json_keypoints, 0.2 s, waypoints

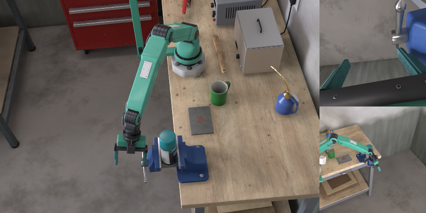R 583 -295 90, 34 -17 -92, 6 98 -16, 100. Camera 1437 -114 1564, -61 -2 -80, 6 100 -7
{"arm": {"points": [542.2, -273.9, 201.1, 579.8, -353.9, 100.2, 587.1, -235.5, 80.6]}}

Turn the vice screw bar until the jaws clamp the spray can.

{"arm": {"points": [476.8, -264.5, 221.4, 522.6, -351.5, 130.0, 535.4, -234.9, 104.3]}}
